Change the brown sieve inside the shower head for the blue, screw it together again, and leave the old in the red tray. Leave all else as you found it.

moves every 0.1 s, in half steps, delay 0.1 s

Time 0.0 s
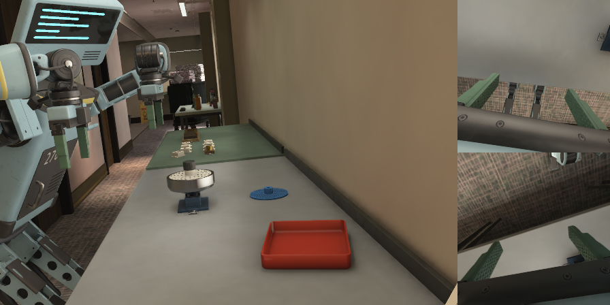C510 R405541494500600500505500600110e343496449 L437535591500600500495500400110e428492667

hold
B504498505
B513495519
B525490536
B536486550
B543484559
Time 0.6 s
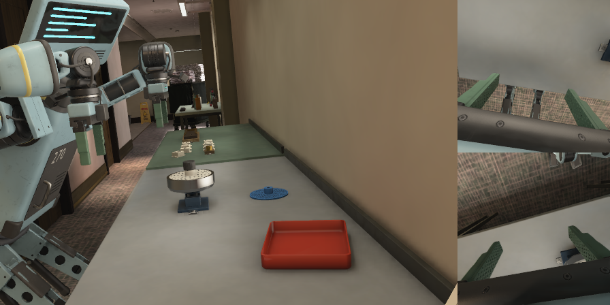C510 R419540497501600500498500600110e357496447 L443535596500600500503500400110e429492670

B545483563
B542484560
B536486551
B526490537
B514495520
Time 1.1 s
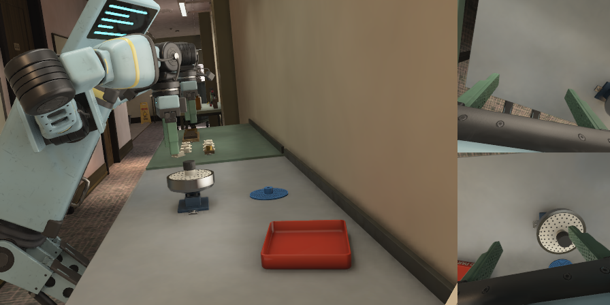C510 R462541511500600500476500597110e411495449 L464536612500600500524500403110e432492681

hold
hold
hold
hold
hold
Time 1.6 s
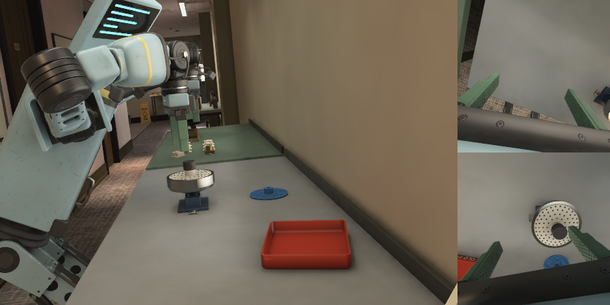C510 R464540513500600500474500597110e419496450 L464535614500600500526500403110e432492684

hold
hold
R502500515500524500460
R505502532500548500460
R507506549500566500460
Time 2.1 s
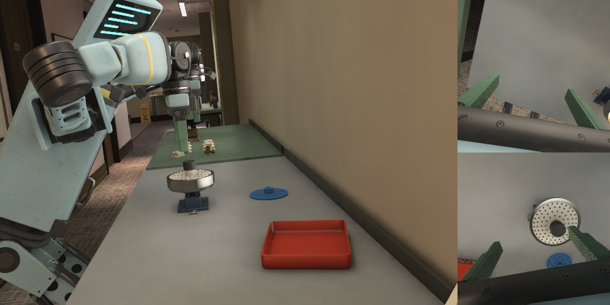C510 R465541515500600500486500599110e419493451 L465535614500600500526500403110e432492683

R509512559500574500500
R506520547500568500500
R504524528502556499500
R502516511502532499460
R499504503500510500468
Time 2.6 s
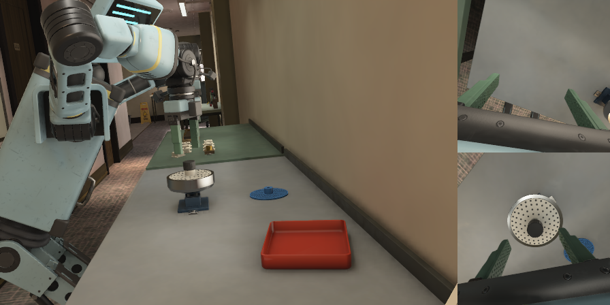C510 R466546527500600499543500590073e424474463 L465536614500600500526500403110e432492683

hold
hold
hold
hold
R500510500502522499500
R499520503502548499500
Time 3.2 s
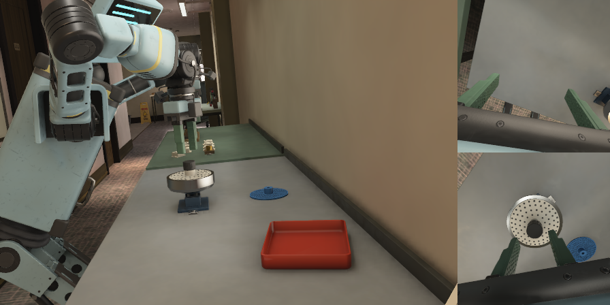C510 R466546527500600499545501589048e425473464 L465535614500600500526500403110e432492683

R499530503500566500500
R499536503500576500500
R499532503500582500500
R500524500500582500500e500466532
R500518500500570500500e498470529
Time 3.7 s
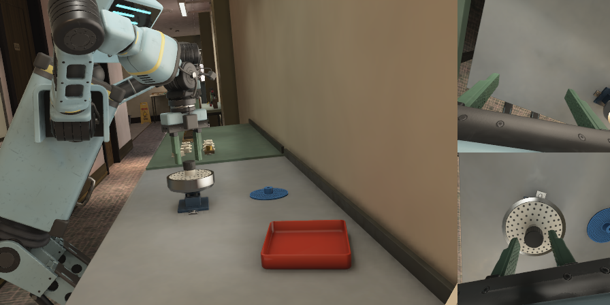C510 R466554527500600500589500546048e426467469 L465535614500600500526500403110e432492683

R500514500502556499500e503488512
R500510500502532499500e504500500
R500504500500510500500e502502499
hold
R500498500
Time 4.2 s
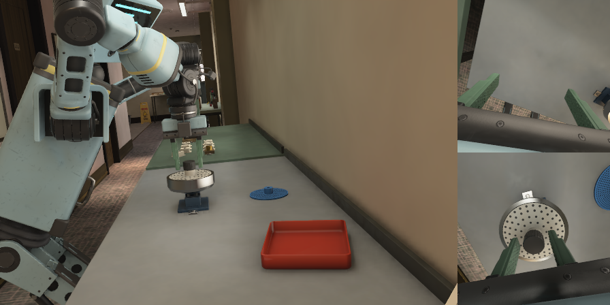C510 R466557527500600500600500506048e426464473 L465536614500600500526500403110e432492683

hold
hold
R500500500500500500460
R500500500500500500460
R500500500500500500460
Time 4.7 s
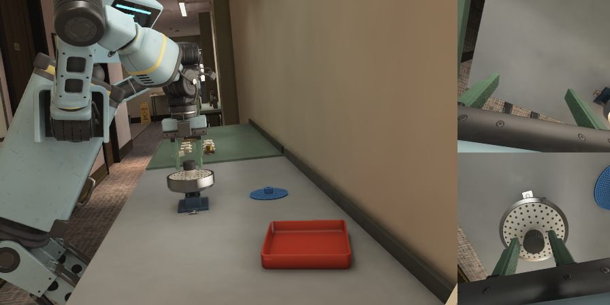C510 R466557527500600500600500506040e426464473 L465535614500600500526500403110e432492683

hold
R500500500500484500500
R500500500500454500500
R500500500500426500500
R500500500500404500500
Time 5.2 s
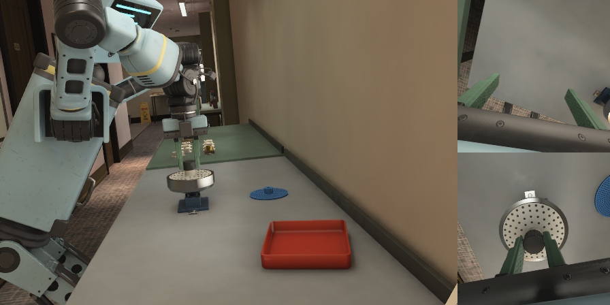C510 R466557527500600500598500522031e426466471 L465535614500600500526500403110e432492683

R500500500500394500500
R500502500500392500500
R500502500500392500500
R500502500500392500500
R500502500500392500500
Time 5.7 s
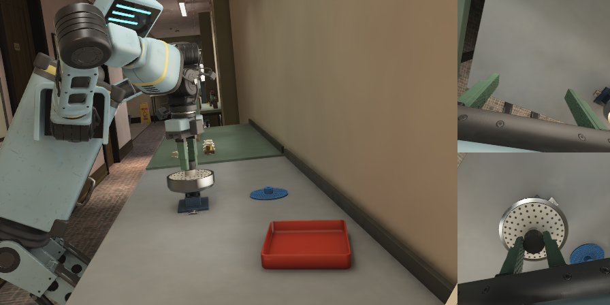C510 R466557527500600500537500593031e429477463 L465535614500600500526500403110e432492683

R500502500500390500500
R500502500500390500500
R500502500500392500500
R500502500500392500500
R500502500500390500500
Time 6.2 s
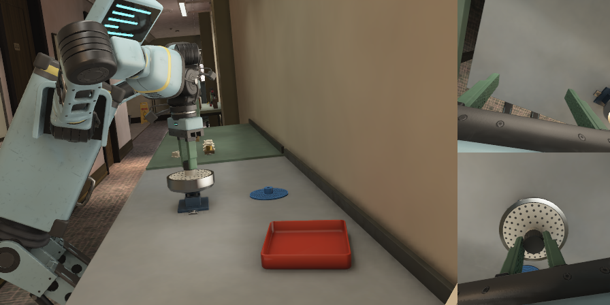C510 R466557527500600500439500579031e431485460 L465535614500600500526500403110e432492683

R500502500500390500500
R502502499500392500500
R502502499500392500500
R502502499500390500500
R502502499500390500500
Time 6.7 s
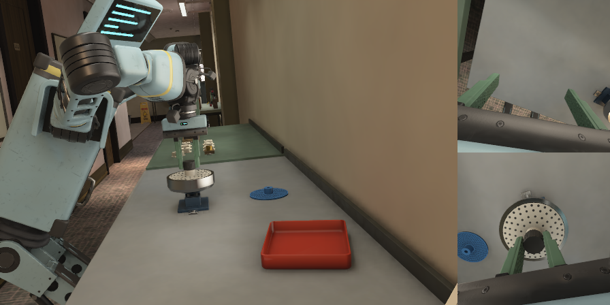C510 R466557527500600500401500487031e433490458 L465535614500600500526500403110e432492683

R502502499500392500500
R502502499500392500500e504516495
R502502499500390500500
R502502499500390500500
R502502499500392500500
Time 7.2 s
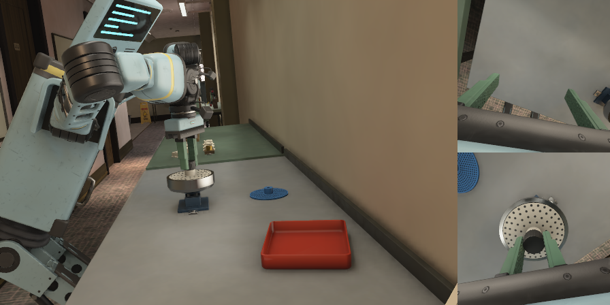C510 R466557527500600500461500408031e434494457 L465535614500600500526500403110e432492683

R502502499500400500500
R502502499500414500500
R502502499500440500500e503512498
R502502499500474500500
R502502499500494500500
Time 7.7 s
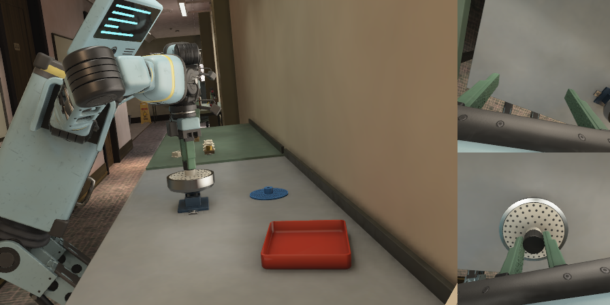C510 R466557527500600500542500409031e434496456 L465535614500600500526500403110e432492683

hold
hold
R502502499500502500511
hold
hold
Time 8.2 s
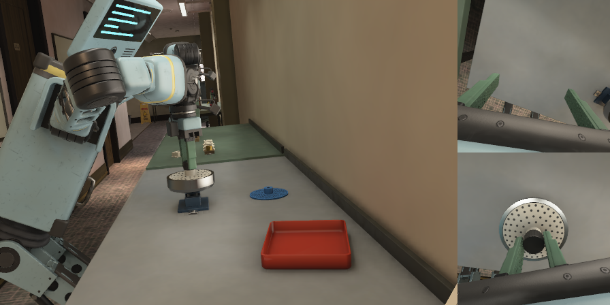C510 R466557527500600500545500411039e434496456 L465535614500600500526500403110e432492683

R500500500500500500500
R500500500500516500500
R500500500500546500500
R500500500500574500500
R498500501500594500500
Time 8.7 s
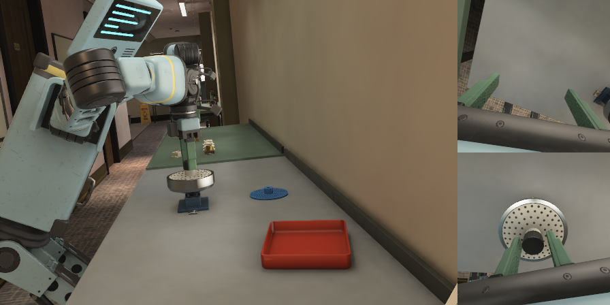C510 R466557527500600500530500404042e434496456 L465535614500600500526500403110e432492683

R499500503500604500500
R500500500500608500500
R502500499500610500500
R500500500500610500500
R500500500500608500500
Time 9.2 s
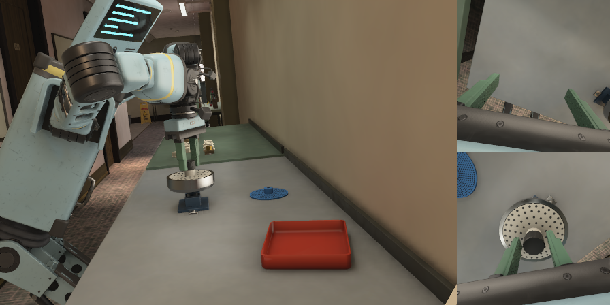C510 R466557527500600500438500422042e433493457 L465535614500600500526500403110e432492683

R500500500500608500500
R500500500500608500500e498490504
R498500501500608500500
R498500501500610500500
R500498500500610500500
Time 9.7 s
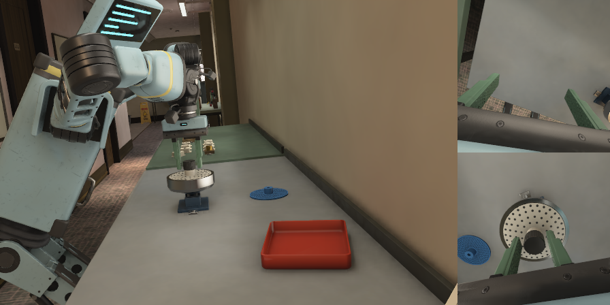C510 R466557527500600500403500524042e432488458 L465535614500600500526500403110e432492683

R500500500500608500500
R500500500500608500500
R500500500500608500500
R500500500500608500500
R500500500500610500500
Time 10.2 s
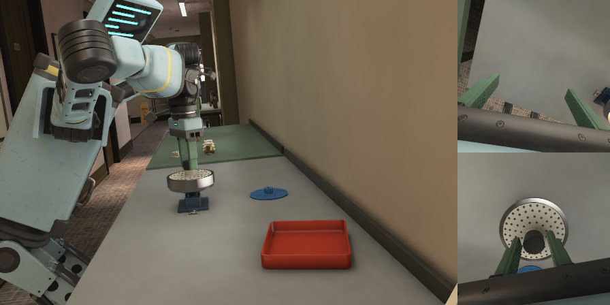C510 R466557527500600500461500592042e431483461 L465535614500600500526500403110e432492683

R500500500500610500500
R500500500500608500500
R500500500500608500500
R500498500502610499500
R500498500500608500500
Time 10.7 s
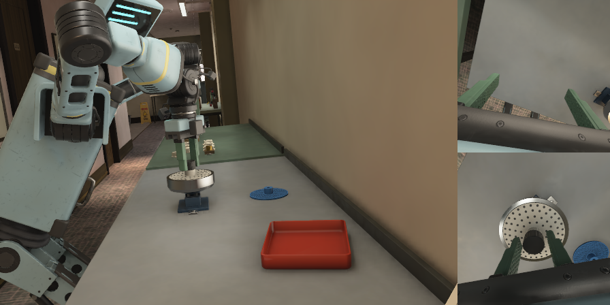C510 R466557527500600500560500580042e429474465 L465535614500600500526500403110e432492683

R498500501500600500500
R500500500500586500500
R500500500500558500500
R500500500500526500500
hold
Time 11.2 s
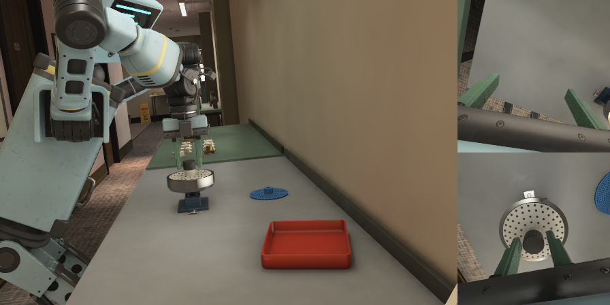C510 R466557527500600500600500509042e426465472 L465535614500600500526500403110e432492683

hold
R500500500500498500460
R500500500500500500460
R500500500500500500466
hold
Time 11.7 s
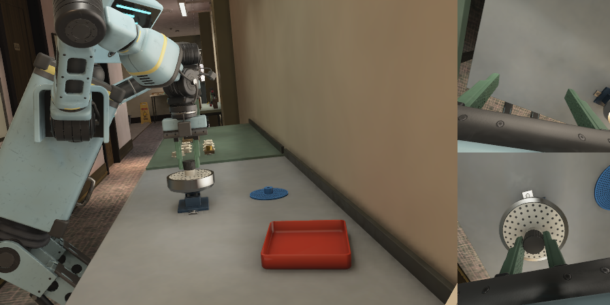C510 R466557527500600500600500506030e426465472 L465535614500600500526500403110e432492683

R500500500500494500500
R500500500500470500500
R500500500500440500500
R500500500500414500500
R500500500500398500500
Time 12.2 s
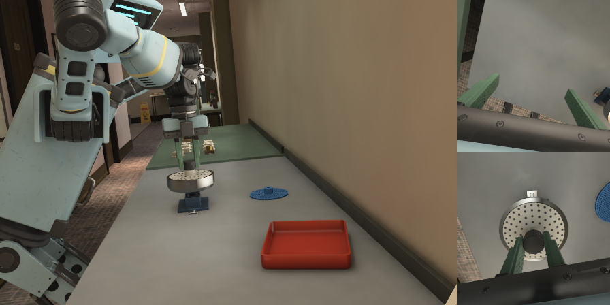C510 R466557527500600500596500529030e427467470 L465535614500600500526500403110e432492683

R500500500500394500500
R500500500500392500500
R500500500500390500500
R500500500500390500500
R500500500500392500500
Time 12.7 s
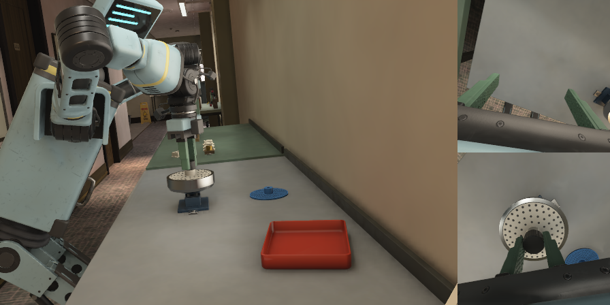C510 R466557527500600500527500596030e430478463 L465535614500600500526500403110e432492684

R500500500500392500500
R500500500500392500500
R500500500500392500500
R500500500500390500500
R500500500500390500500
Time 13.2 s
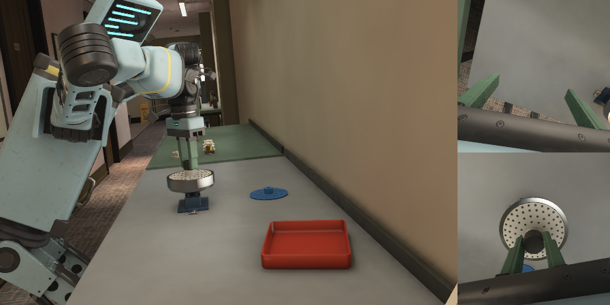C510 R466557527500600500431500572030e431486459 L465535614500600500526500403110e432492683

R502500499500392500500
R502500499498392501500
R502500499498390501500
R502500499500390500500
R502500499500392500500e506522494
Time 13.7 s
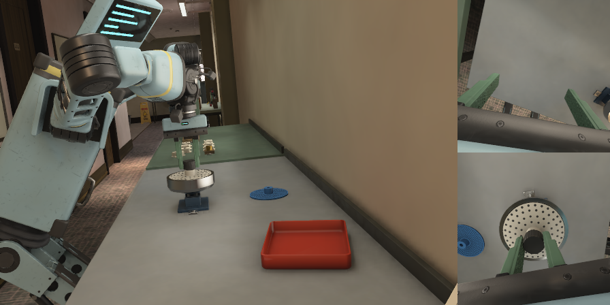C510 R466557527500600500403500477030e433490458 L465535614500600500526500403110e432492683

R502500499498392501500
R502500499498390501500
R502500499498392501500
R502500499498392501500
R502500499498394501500
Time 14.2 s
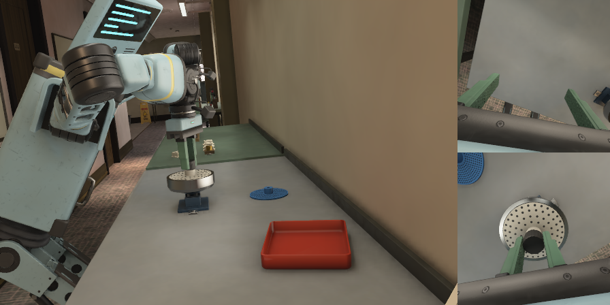C510 R466556527500600501470501405030e434494456 L465535614500600500526500403110e432492683

R502500499498406501500
R502500499499424498500
R502500499499458498500
R502502499497486499500
hold
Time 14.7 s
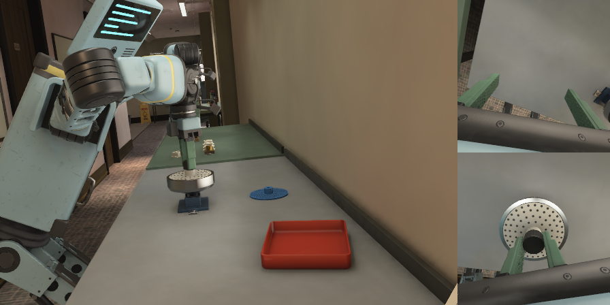C510 R466556527500600501544501410030e434496456 L465535614500600500526500403110e432492684

hold
R502502499499500498512
hold
R502500499498502501500
R500500500
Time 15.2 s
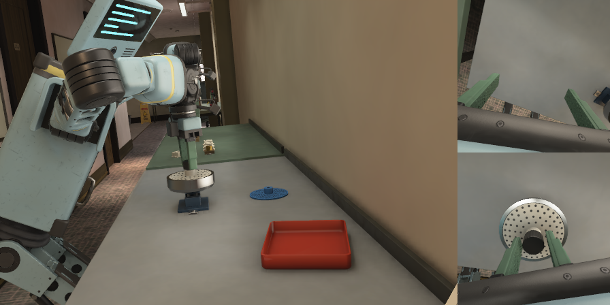C510 R466557527500600501545501411042e434496456 L465535614500600500526500403110e432492684

R500500500500506500500
R500500500499530498500
R500500500500560500500e500500500
R500500500500584500500
R500500500500600500500
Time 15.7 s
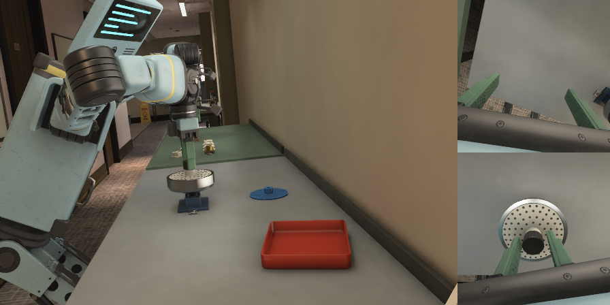C510 R466557527500600500522500403042e434496456 L465535614500600500526500403110e432492683

R500500500500608500500
R500500500500610500500
R500500500500608500500
R498500501500608500500
R498500501500608500500e498488504
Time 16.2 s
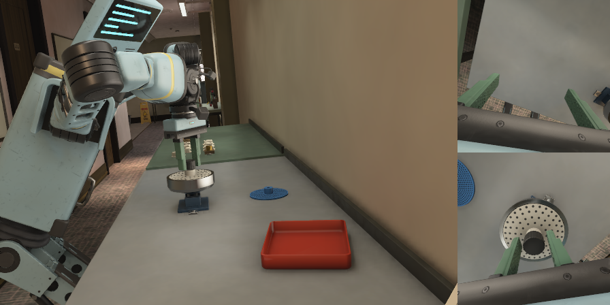C510 R466557527500600500430500429042e433493457 L465535614500600500526500403110e432492683

R500500500500610500500
R500500500500610500500
R501498502500608500500
R500500500500608500500
R500500500500610500500e496486505
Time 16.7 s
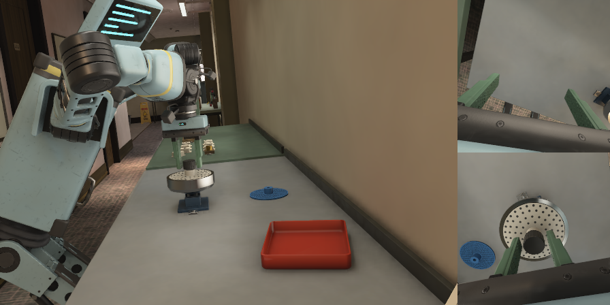C510 R466557527500600500403500524042e432488458 L465535614500600500526500403110e432492683

R500500500500610500500
R500500500500608500500
R500500500500608500500
R500500500500608500500
R500500500500608500500
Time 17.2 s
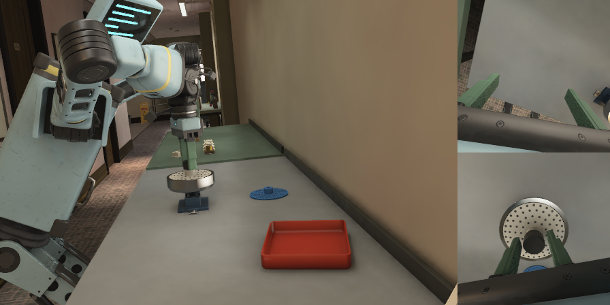C510 R466557527500600500471500596042e431483460 L465535614500600500526500403110e432492683

R500500500500608500500
R500498500500608500500
R500498500500610500500
R500500500500610500500
R500500500500606500500
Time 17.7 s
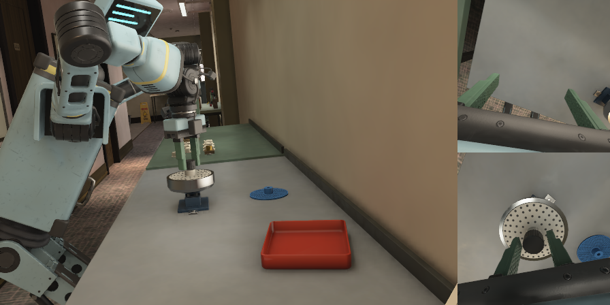C510 R467557527500600500575500566042e428472467 L465535614500600500526500403110e432492683

R500500500500592500500
R500498500500574500500
R500500500500542500500
R500500500500514500500
hold
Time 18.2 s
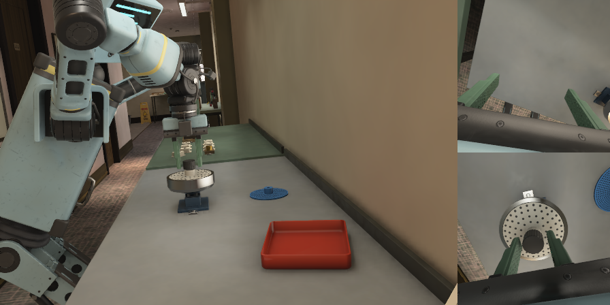C510 R467557527500600500600500507042e427466471 L465535614500600500526500403110e432492683

hold
R500500500500500500460
R498500501500500500460
R500500500500500500463
R500500500
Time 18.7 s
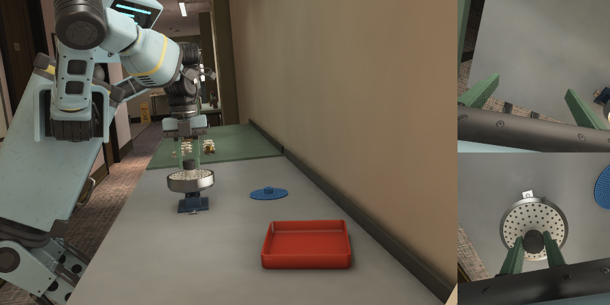C510 R466557527499600500600501506031e427466471 L465535614500600500526500403110e432492683

R500500500501482497500
R500500500502454499500
R500500500500426500500
R500500500500406500500
R500500500502396499500
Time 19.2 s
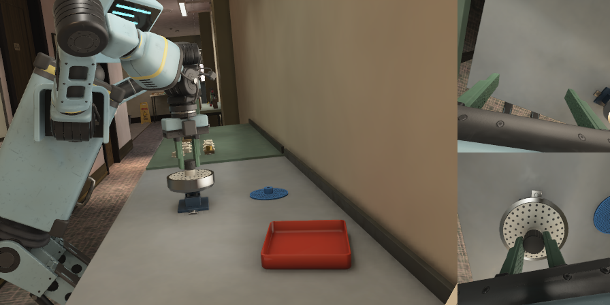C510 R466557527500600500589500546031e427469468 L465535614500600500526500403110e432492684

R500500500502392499500
R500500500500390500500
R500500500500390500500
R500500500500392500500
R500502500500392500500
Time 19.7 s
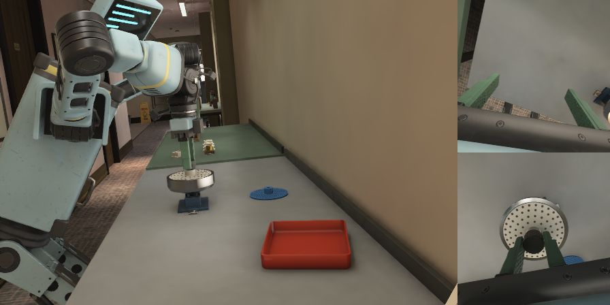C510 R466556527500600500506500600031e430479462 L465535614500600500526500403110e432492684

R500502500500392500500
R500502500500390500500
R500502500500390500500
R500502500500392500500
R502502499500392500500
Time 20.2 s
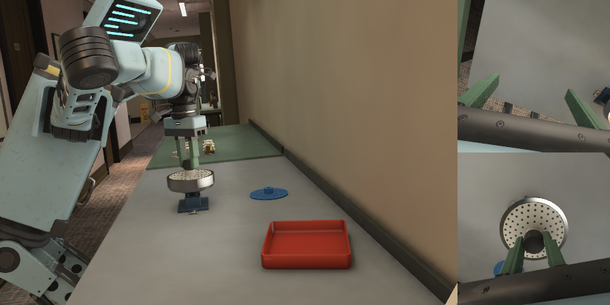C510 R466556527500600500417500556031e432486459 L465535614500600500526500403110e432492683

R502502499500390500500
R502502499500390500500
R502502499498392501500e509522495
R502502499498392501500
R502502499498390501500
